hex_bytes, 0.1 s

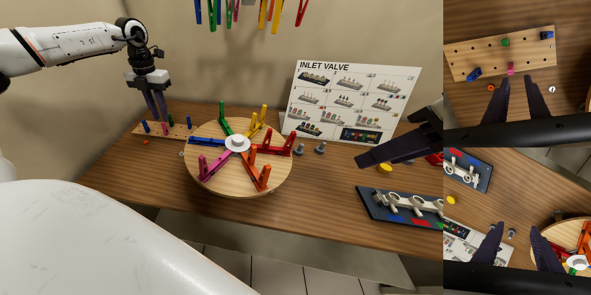R 292 209 175, 8 93 37, -99 12 -10, 50. L -234 327 483, 1 100 -1, 98 -1 -20, 28. Base. Head 28 46. Camera 444, 0 72 70, 100 0 0

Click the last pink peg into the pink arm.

8008008008008008009C98247D682D8038047EFC87800800800800800
